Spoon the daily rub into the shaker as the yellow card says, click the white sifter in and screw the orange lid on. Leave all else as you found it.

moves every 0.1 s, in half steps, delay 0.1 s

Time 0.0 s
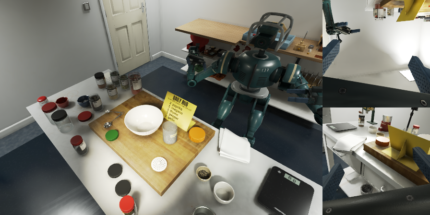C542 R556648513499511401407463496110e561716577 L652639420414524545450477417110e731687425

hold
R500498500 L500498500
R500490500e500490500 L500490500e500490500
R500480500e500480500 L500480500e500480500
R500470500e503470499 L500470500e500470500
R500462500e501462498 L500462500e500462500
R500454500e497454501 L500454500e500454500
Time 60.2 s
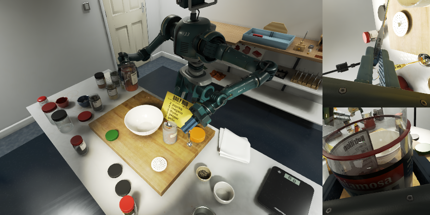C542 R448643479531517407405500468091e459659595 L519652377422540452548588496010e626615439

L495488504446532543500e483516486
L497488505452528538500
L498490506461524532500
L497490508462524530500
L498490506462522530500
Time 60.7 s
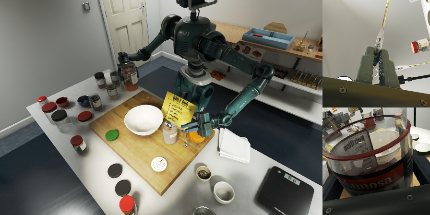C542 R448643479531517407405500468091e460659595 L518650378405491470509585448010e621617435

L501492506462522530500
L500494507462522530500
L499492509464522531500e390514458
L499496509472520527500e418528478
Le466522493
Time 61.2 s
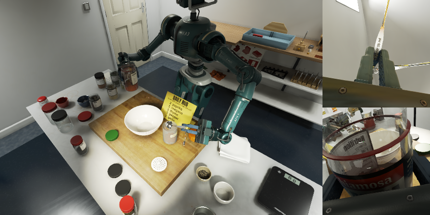C542 R448643479531517407405500468091e460659595 L518648380408461499475560424010e594610419

L500498500507496497500
L499500494529482479500
L497500491545472466500
Re500500500 L500504490553468459500e628480561
L501504491555466455500
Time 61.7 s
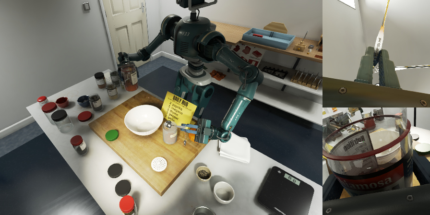C542 R448643479531517407405500468091e460659595 L517648379406468488485570430010e603610423

L504506491556466454500
R500500500 L505504493557466456500
L507506497545474466500
L504504505529486479500e523518523
Re498500499 L501504506519492486500e519548522
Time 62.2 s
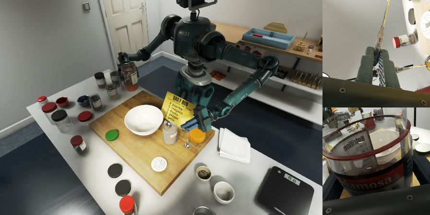C542 R448643479531517407405500468091e460659595 L518649377412518456532591474010e624607437

L500502500516492487500e512556518
L501500498516490487500e503528507
L505502496516488487500
L503502499515490489500
L502498501516490487500e491492492
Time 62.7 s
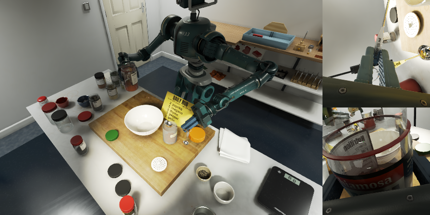C542 R448643479531517407405500468091e459659595 L519650377420537453545589492010e627615440

L497484508529480483500
L490468518541470480500
L475450536540466484500
L461440553536466491500
L450440570532464495500
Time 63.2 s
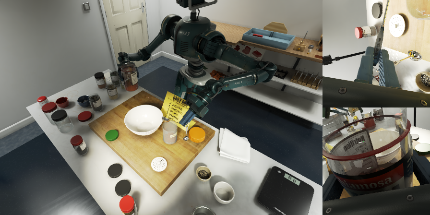C542 R448643479531517407405500468091e460659595 L517643381437560452555579526010e621613435

L441450583533466498500
L438460593530466499500
L442464601530466499500
L448468607530468499500
L455474612530468499500
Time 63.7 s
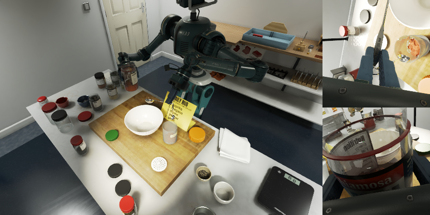C542 R448643479531517407405500468091e460659595 L502630404454575453542565563010e600603421

L461478616528468498500e394446481
L466480620528470498500e398438493
L474482623527470499500e403438504
L482484626527470499500e407442511
L489488626527470499500e412448519
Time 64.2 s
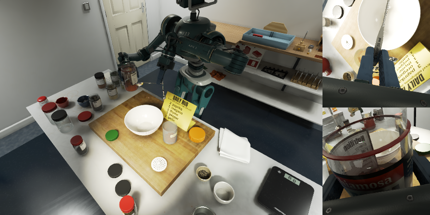C542 R448643479531517407405500468091e460659595 L492624435468587461521546586010e573588417

L494490622527472499500
L498494581518482498500
hold
L499500502
hold
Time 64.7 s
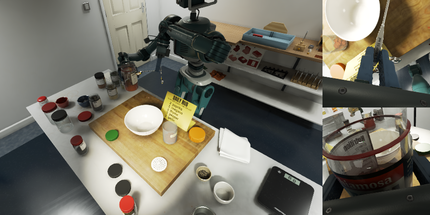C542 R448643479531517407405500468091e459659595 L490621459476592470504531595010e556579422

hold
R499498502499500502500 L504498554512488501500
R502498501498500506500 L510496606522474500500
R503496502494500515500 L514498631526470498500e432458538
R503494502490500525500 L520502630528470498500
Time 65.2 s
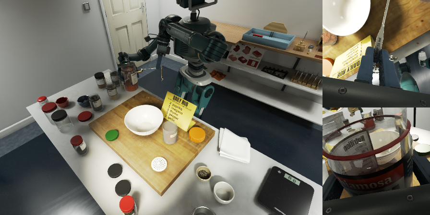C542 R448643479531518407405498468091e459659595 L491621469478594476495524597010e550576424

R504492501488500535500 L527510620528470498500
R506494502488500543500 L528518607526472498500
R506498502485500546500 L523522579520480499500
R503500502483500546500 L515520552513486499500
R504502501483500546500 L507512525508492498500
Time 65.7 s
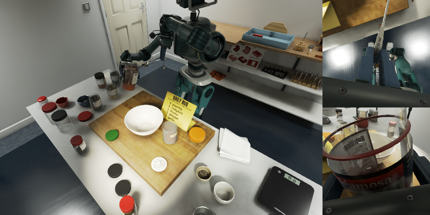C542 R449642479525517405412464470091e461660597 L497624498483598492472503596010e536569434

R504502501485500546500
R508502503485500546500
R514502505485500546500
R517496507483500546500
R515492506484500547500 L496502499501500498500
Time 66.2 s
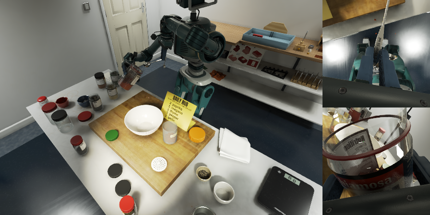C542 R451643480519512403436426478091e464663599 L498626501484599495468500595010e535569435

R508482503483500549500 L492506497502500494500
R500474500482498551500 L486512495503500492500
R494468498482498551500 L480514494502500494500
R491466496482500551500 L474516492
R495466497483500549500e491490496 L463520487498500506500
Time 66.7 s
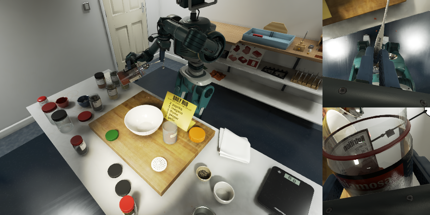C542 R452638481516504401476403492091e466664600 L495628500489599496468500595010e533572434

R497468498485500546500 L453524484495500514500
R497472501488500538500 L445522481494500520500
R500478500490500529500 L439520480492500522500e493504503
R500486500492500519500 L437516479494500520500
R500492500496500509500 L439510480495500518500
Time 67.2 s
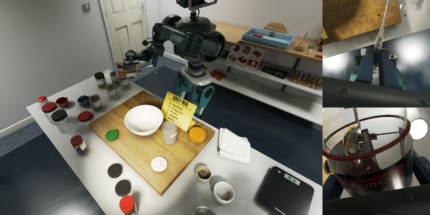C542 R451630480515498401514401504091e464663599 L482634496477597492468500595010e530575434

L446510483494500520500
L457514485494500520500
R502502501501500498500 L471514490495500518500
R502506501503500492500 L478510492496500512500
R502512501505500482500 L488504496500500500500
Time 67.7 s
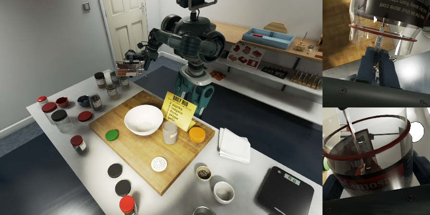C542 R451629480515497401517402506091e464663599 L469637492461591487468500595010e528577435

R500518500508500474500 L497498501504500488500
R501524498511500466500 L511492505506500480500
R503526499513500463500 L526490508509500477500
R506528502514500459500 L541490514509500477500e504492501
R507528505514500459500 L555488519506500480500e509486501
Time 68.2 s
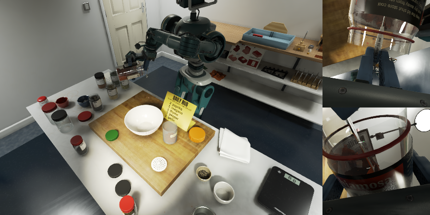C542 R451635480515502401492400497091e465663600 L470637492471595491468500595010e527578435

R507526505513500463500 L565482523503500485500
R506522502510500471500 L569476523502500489500
R504516501507500476500 L572472523
R504512501506500480500 L570468522502500497500
R506506502505500486500 L561468520
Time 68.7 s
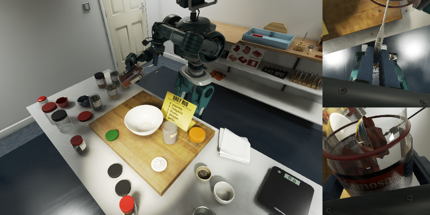C542 R453641481517507402461409487091e466664601 L487631498483598494468500595010e531573434

R504506501504500491500 L549474517
R502504501 L529484510
R500502500501500498500 L514492505
hold
hold
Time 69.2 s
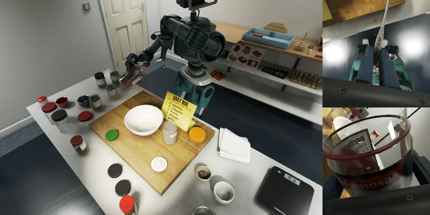C542 R454643481517509402453413484091e466664602 L498626501484599495468500595010e535569434

hold
hold
hold
R497498501502500494500 L500484500e507486505
R494498498504500483500 L502468501
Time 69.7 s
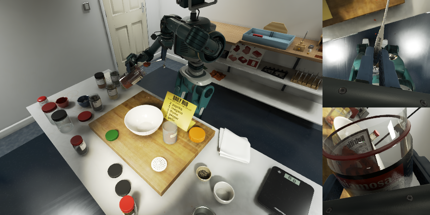C542 R454643481517509402453413484091e466664602 L498626501484599495468500595010e535569434

R486498495508500474500 L502452501
R482500495512500465500 L500444500
R476498493514502459500 L500452500
R474496492515502454500 L500470500
R472496491515500454500
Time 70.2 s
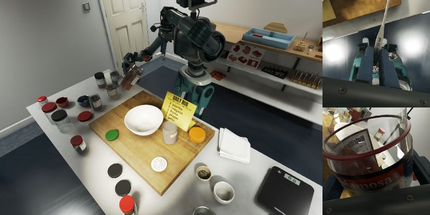C542 R450643480520513403432431477091e463662599 L498614501484599495468499595010e538565436

R471496490515500454500 L498496499
R471496490516500455500 L495500494499506502500
R471498490516500455500 L489500485499512502500
R468502490516500455500 L479502471501522503500
R468504490515502457500 L468500461502530504500
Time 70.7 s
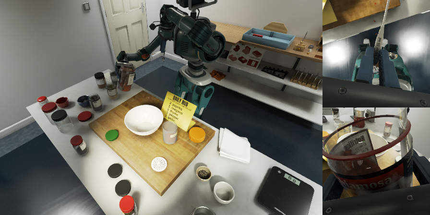C542 R442642477526517405410469469091e459658593 L497613500483598495472500596010e538565435

R474504492512502465500 L460500453501536506500
R482504495508500474500 L456500451501538506500
R491502496503500485500 L455500452499538504500
R497502498 L454500451499538504500e512530482
L451502452500538507500e510526485
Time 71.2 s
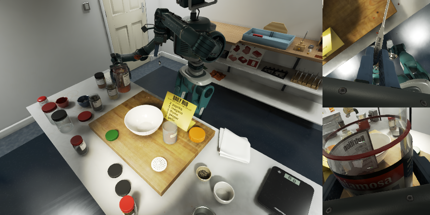C542 R436643475531517407405499468091e457655588 L487613488479598503504498600010e541576427

R499498502500500500500 L448500452500538507500
R500498500 L444500451501538506500
L444502451501538506500
L441502452500538507500
L439500455498538506500
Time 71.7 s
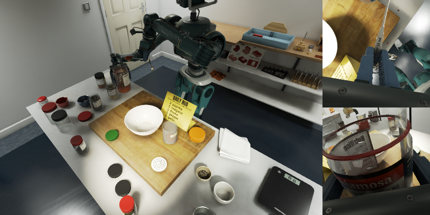C542 R436643475531517407405500469091e457655588 L472614475478597513539497592010e541583425

L436500459499538504500
L435500457498538506500e468508515
L436500459497538508500e466504518
L438498462492536512500e465500519
L449496472479530517500
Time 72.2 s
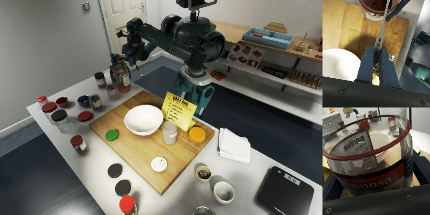C542 R436643475531517407405500468091e456655588 L456614463479596520569500573010e533587428

L463494479465526527500
L477492487451522536500
L487488491442518542500
L492486497438516545500
L493486500439516546500
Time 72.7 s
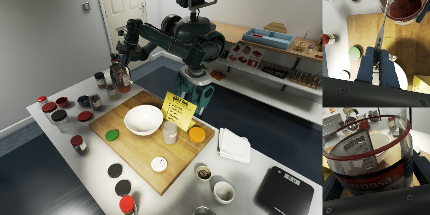C542 R436643475531517407405500468091e457655588 L446613457457590493578540547010e533585428

L493486503441518544500e528492488
L495486504442520545500e528498488
L496486502445524547500
L494490501450528548500
L493490500452530549500
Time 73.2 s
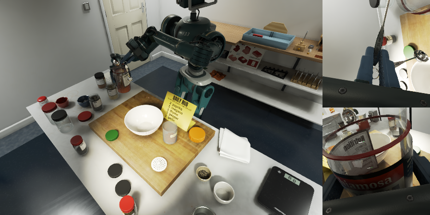C542 R436643475531517407405500468091e456655588 L444609458422551465555584500010e541585424

L493488503452532552500
L494486505452532552500
L497488508453532550500e541556480
L500488507455532547500e540564484
Re503498499 L501488506457530545500e534564489
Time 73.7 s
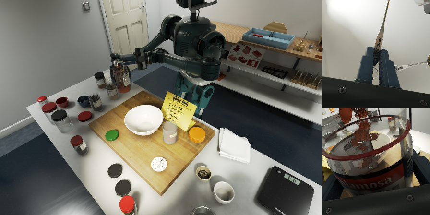C542 R436643475531517407405500468091e456655588 L443606459402496481506587452010e551599418

Re501502498 L501492506458528544500e525554495
L503494507462526542500e516544499
L504494508466522535500
L503496507475516526500
L502496504489508512500
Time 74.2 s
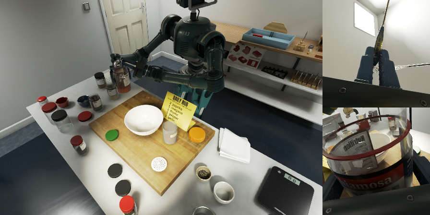C542 R436643475531517407405500468091e457655588 L443604461410459513463559429010e557612417

L500496500508494491500
L498496496524482475500
L499498494533478467500
L499502494535476463500e486458500
L499504494537474460500
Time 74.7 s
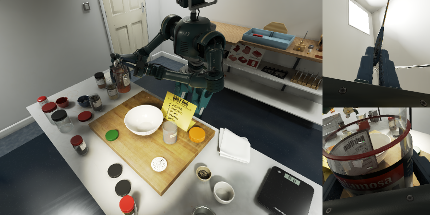C542 R436643475531517407405500468091e457655588 L443604460406467503474569433010e556611417

L499506494542470456500
L500508493545470453500
L502510494548468448500
L506510495549466446500
L507512497553464444500
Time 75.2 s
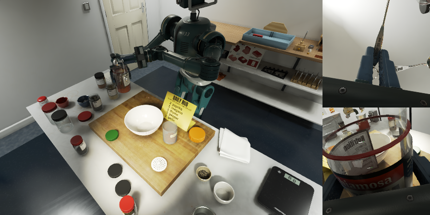C542 R436643475531517407405500468091e457655588 L443605458405512473522591464010e548596419

L508514498559466443500e455446530
L508516498561470443500
L508516498566474443500
L509520501571478447500
L509522504571482449500
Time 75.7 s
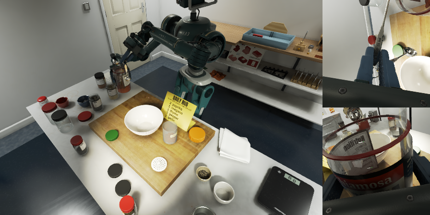C542 R436643475531517407405500468091e457655588 L445609457437572472569569523010e536585426

L513520506570480451500
L519516511566478453500
L536512522554472464500e494508501
L553508532536464476500e519508486
L571500542517458485500e536500479
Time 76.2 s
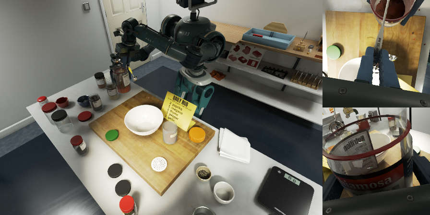C542 R436643475531517407405500468091e457655588 L450614460475596516576509564010e530588429

L583500552507454490500e544492479
L584498558500450493500e540484484
L583500559500450493500e533478491
L579498562500450493500
L575500564500450493500
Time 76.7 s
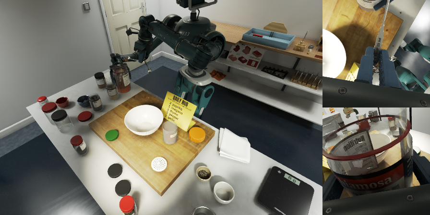C542 R436643475531517407405500468091e457655588 L471613473477596512542498591010e540585425

R502500501 L571498566499450494500
R503498502499500504500 L565498564499452494500
L543498544499468494500
L518500517499486497500
hold
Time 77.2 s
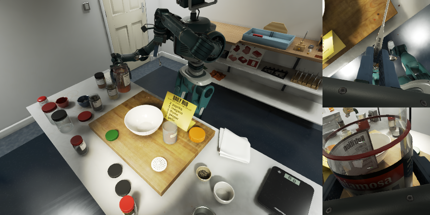C542 R436643475531518406405498468091e457655588 L488613489479598502502499600010e540577428

hold
R509496504495500511500 L524498529501480498500
R520494506490500525500 L545498555501460496500e484456530
R526494511487500537500 L547498559499458494500e482448536
R531494512487500544500 L537500545499466494500
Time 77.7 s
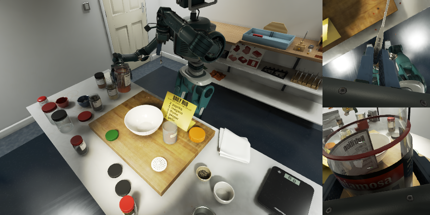C542 R438643476529517406406489469091e458656590 L493613494480598498486499599010e538572431

R532498510485500546500 L523500526499478497500
R532500510484498545500e511514527 L511500512501490498500
R530502509484498545500 L504504505
R529502510485500546500 L501512503
R528502509484500547500 L500528500
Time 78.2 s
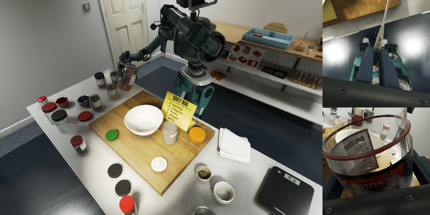C542 R446642478523515404419447473091e461660596 L498613501484599495468500595010e536567436

R526502508484500547500 L500542500
R522498508485500546500 L497548498
R517490507484500545500 L495548497499500497500
R508482503483498549500 L492540497502500494500
R501474498482498551500 L488530496503500492500
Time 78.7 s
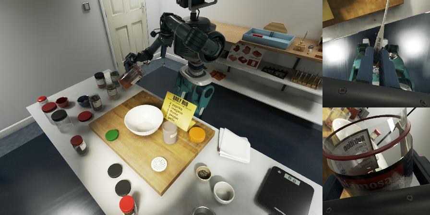C542 R452642481517509402450415483091e465664601 L498623501484599495468500595010e533571434

R495468497482500551500 L480520494503500492500
R492466497482500551500 L474518492
R491466499483500549500 L463520487498500506500
R496468499485500546500 L453524484494500515500e496506499
R498472499488500538500 L445522481494500520500
